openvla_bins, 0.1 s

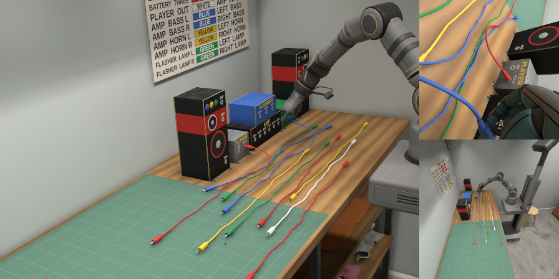R 272 -62 1732, -2 64 77, -82 43 -38, 3, tips 14 28 90, 16 48 92, 6 38 54. Base. Camera 664, -7 -93 -35

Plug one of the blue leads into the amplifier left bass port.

122 133 128 128 116 121 0 128 128 128 128 128 128 128 128 128 128 128 128
